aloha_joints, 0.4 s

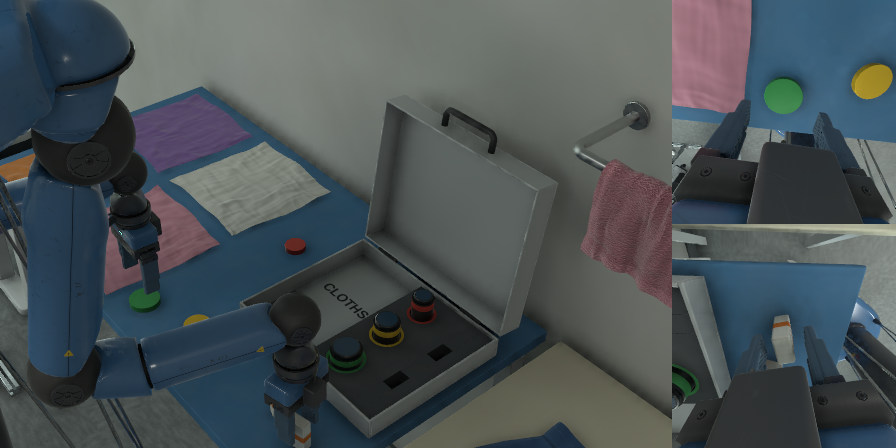R joints 18 -19 116 0 -97 57, 306 -291 48, 0 -1 -100, -96 -27 0, 46. L joints -20 -26 125 0 -99 19, 261 153 72, 0 0 -100, 0 -100 0, 76. Torso joints 741. Base. Camera -222 -1116 1198, 47 64 -61, 81 -59 0
[-0.341, -0.460, 2.187, -0.005, -1.728, 0.340, 0.81, 0.315, -0.326, 2.021, -0.006, -1.695, 0.986, 0.49, 0.741, 0.000, 0.000, 0.000]

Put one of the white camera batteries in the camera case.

[-0.341, -0.460, 2.187, -0.005, -1.729, 0.341, 0.81, 0.315, -0.326, 2.021, -0.006, -1.695, 0.986, 0.43, 0.741, 0.000, 0.000, 0.000]
